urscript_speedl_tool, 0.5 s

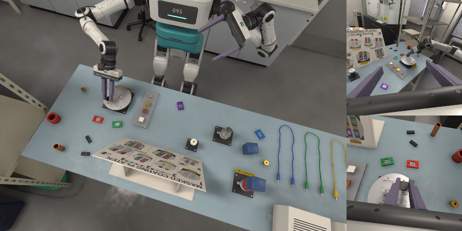R -312 831 459, -17 82 -55, -96 0 29, 24. L 176 570 589, -87 35 -34, -46 -33 83, 128. Base. Camera 910, 4 92 40, 100 -4 0

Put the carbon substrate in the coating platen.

speedl(in_tool([-0.010, 0.001, 0.016, 0.00, 0.00, 0.00]), a=5) # right
rq_move(255) # right
speedl(in_tool([0.000, 0.000, 0.000, 0.00, 0.00, 0.00]), a=5) # left
rq_move(0) # left
set_base([0.000, 0.000, 0.000])
